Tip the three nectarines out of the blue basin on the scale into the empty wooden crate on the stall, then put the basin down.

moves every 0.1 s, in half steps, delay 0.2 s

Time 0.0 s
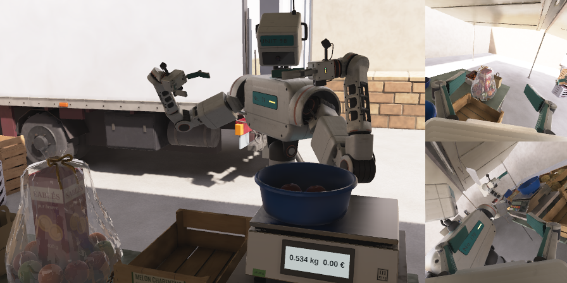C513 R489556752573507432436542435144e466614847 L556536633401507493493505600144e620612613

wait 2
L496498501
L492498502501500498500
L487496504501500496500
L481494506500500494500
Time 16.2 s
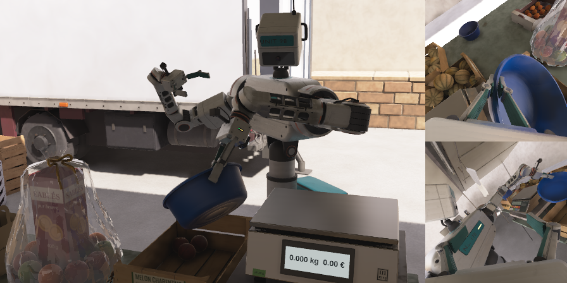C513 R489557752573507432436542435144e466614847 L505599565455571446456535583010e617570607

L605448453514466534500
L613452451515464531500
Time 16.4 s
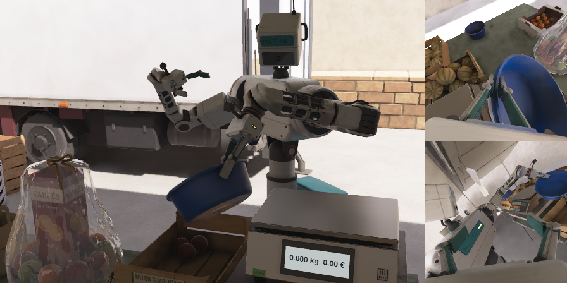C513 R489556752573507432436542435144e466614847 L513595561454569445446527579010e624572608

L620458453517464529500
L626470453516464527500
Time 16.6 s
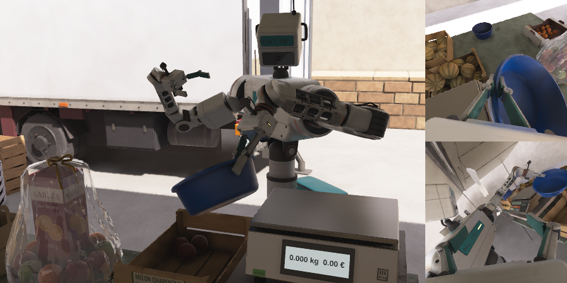C513 R489557752573507432436542435144e466614847 L522590557453567443436519574010e631575609

L630480454516464527500
L636492459516462527500
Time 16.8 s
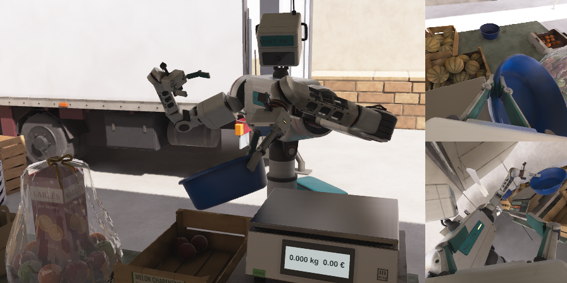C513 R489557752573507432436542435144e466614847 L532587553453566441428510568010e637578611

L637498463517462524500
L635502472515460525500e572546540
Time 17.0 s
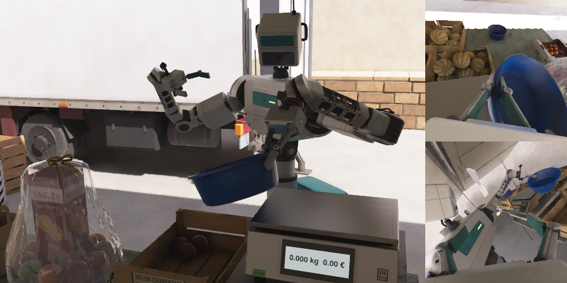C513 R489557752573507432436542435144e466614847 L543587550455565439421501561010e644581614

L629502480513460523500e564548540
L620500491510458522500
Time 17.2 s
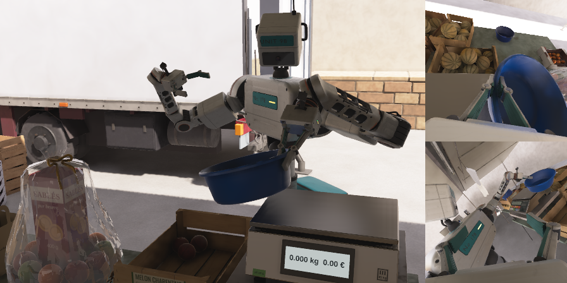C513 R489556752573507432436542435144e466614847 L554587547457565437415493552010e650584617

L612496499508456521500
L605496505506456521500
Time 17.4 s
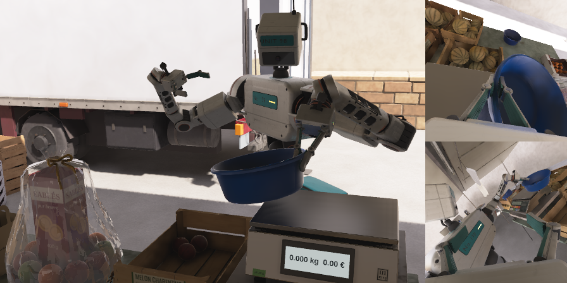C513 R489556752573507432436542435144e466614847 L564587546460564434410486541010e655588620

L604498508506456519500
L604514506503460518500e555522547
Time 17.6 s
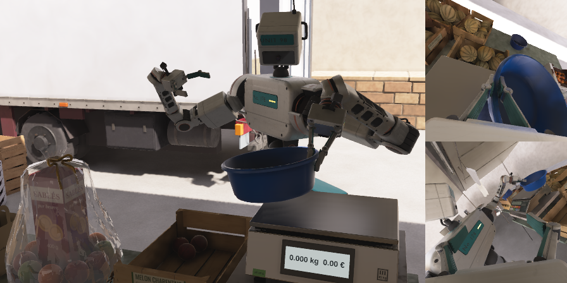C513 R489556752573507432436542435144e466614848 L573586546465563431406480529010e659591623

L602530502502464516500e564512555
L588546496e560512556
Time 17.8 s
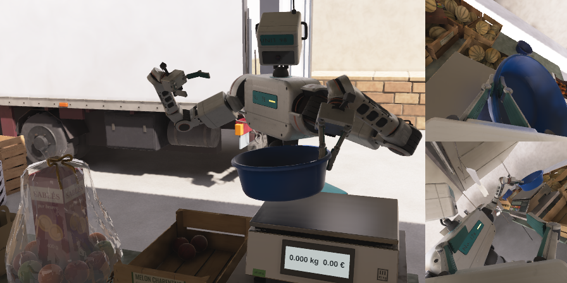C513 R489557752573507432436542435144e466614847 L581587546470562427405475518010e663593627

L568552489502486506500
L541550490
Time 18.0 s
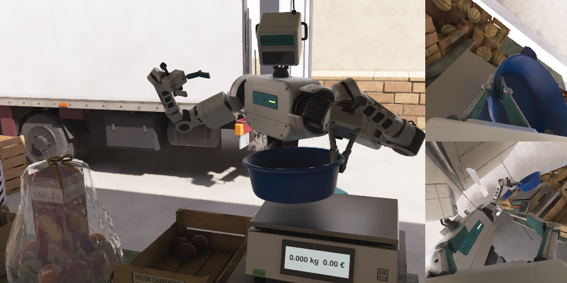C513 R489557752573507432436542435144e466614847 L589590546474561425405471509010e669594632

L523546493501498502500
L510538497
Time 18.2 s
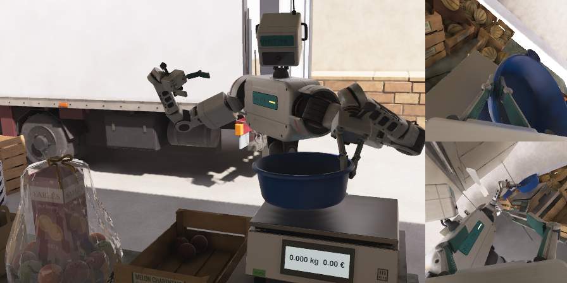C513 R489556752573507432436542435144e466614847 L593595545476561425405471507010e671595635

L506530498
hold
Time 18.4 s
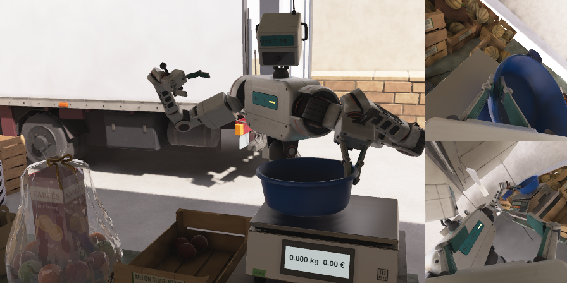C513 R489556752573507432436542435144e466614847 L595598545476561425405471507010e673596636

L500510500
L500504500501500502500
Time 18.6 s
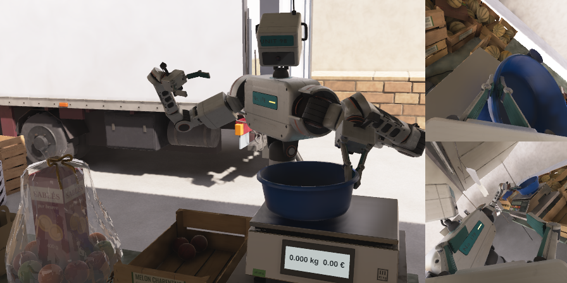C513 R489556752573507432436542435144e466614847 L595600545475561425405470507010e673597637

hold
hold
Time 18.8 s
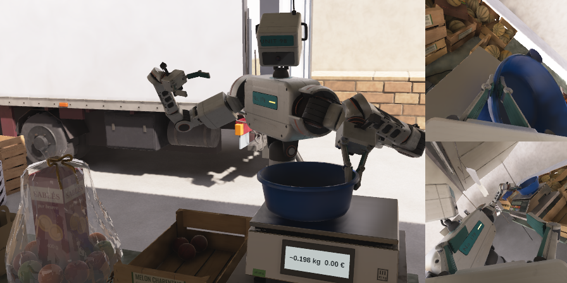C513 R489556752573507432436542435144e466614847 L595600545475561425405469507010e673597637

hold
L500502500498500499540
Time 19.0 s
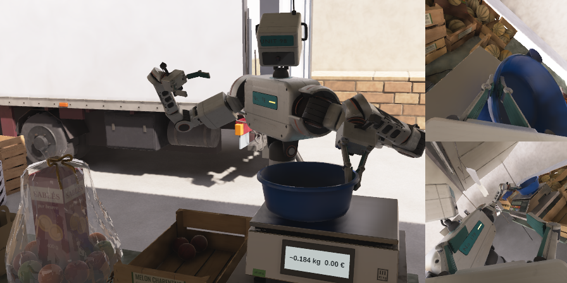C513 R489556752573507432436542435144e466614847 L595600545475561425405469507010e673597637

L500502500498500499540
L500502500498500499540
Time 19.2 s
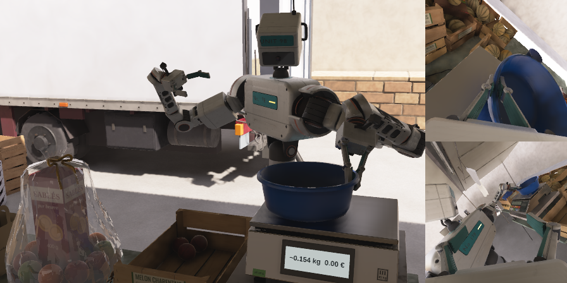C513 R489556752573507432436542435144e466614847 L595600545475561425405469507010e673597637

L500500500499500498540
L500498500500500500528
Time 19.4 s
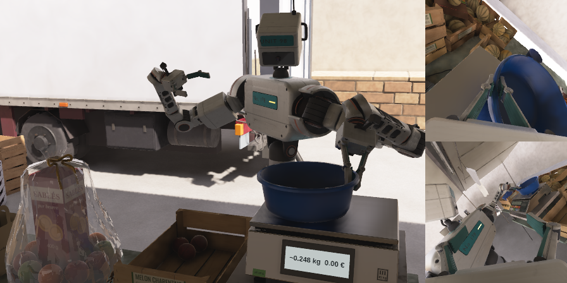C513 R489557752573507432436542435144e466614847 L595601545475561425405469507031e673598638

L500498500500500500500
hold
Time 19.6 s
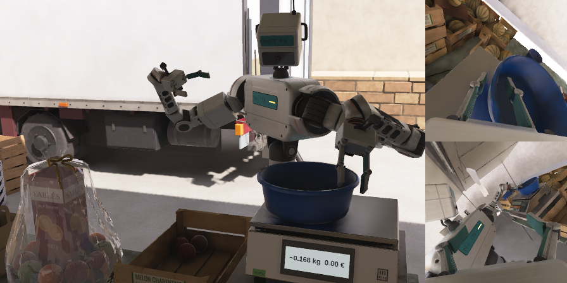C513 R489557752573507432436542435144e466614847 L595601545475561425405470507052e673597637

hold
L503494510
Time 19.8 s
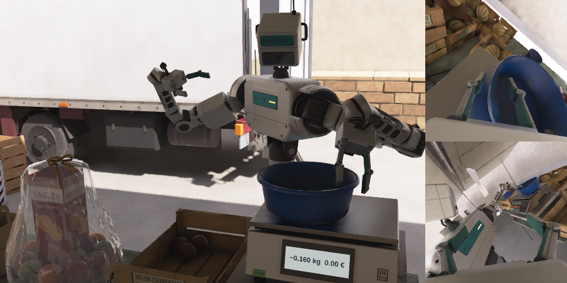C513 R489556752573507432436542435144e466614847 L595600545475561425405470507059e673597637

L509480524
L515462546
L520446563e518496520
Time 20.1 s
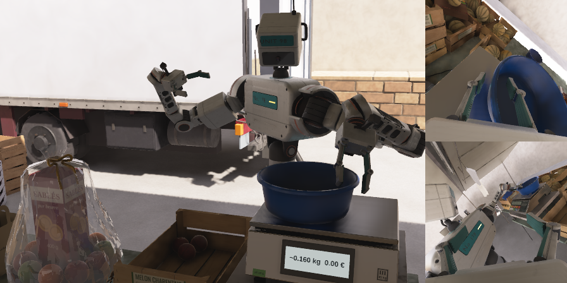C513 R489557752573507432436542435144e466614847 L595600545475561425405470507059e674597638

L523434574e518492520
L528426582e521486521
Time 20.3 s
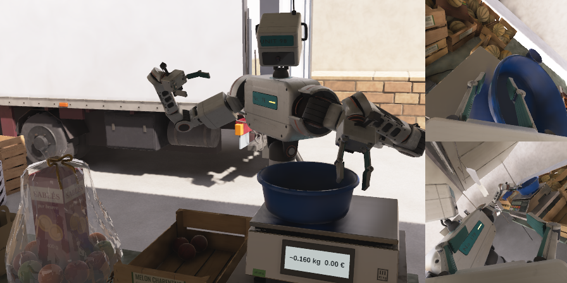C513 R489557752573507432436542435144e466614847 L596597549475561425405470507059e675597640

L529420585500500500505e518478518
L529414587e516472514
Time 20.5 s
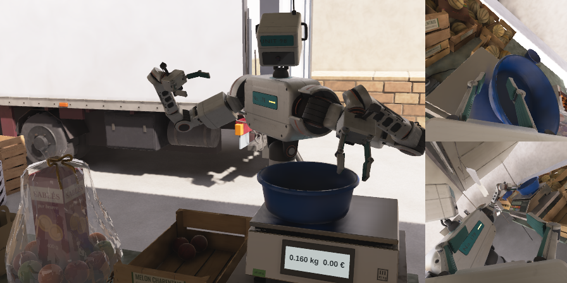C513 R489556752573507432436542435144e466614847 L598591555475561425405470507059e677596641

L526416582502500499524e515466510
L523420574e509464504
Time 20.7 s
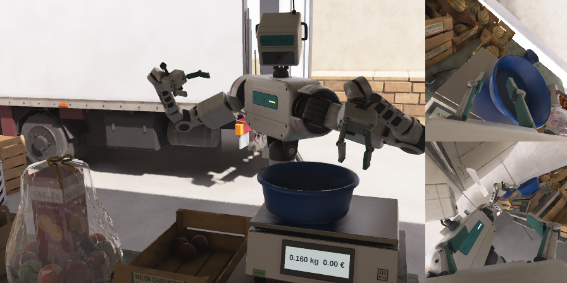C513 R489556752573507432436542435144e466614847 L601585562475560424405469507062e679594643

L520430563502500499511
L517440551
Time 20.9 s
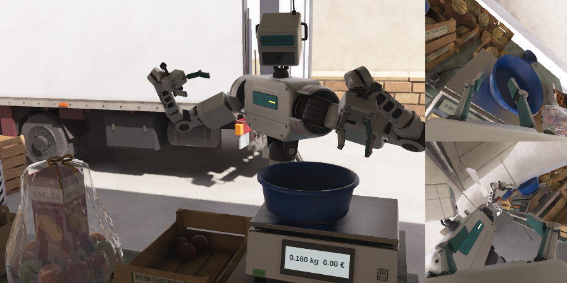C513 R489557752573507432436542435144e466614847 L603578569475561425405469507083e680591644

L510456537
L506474521
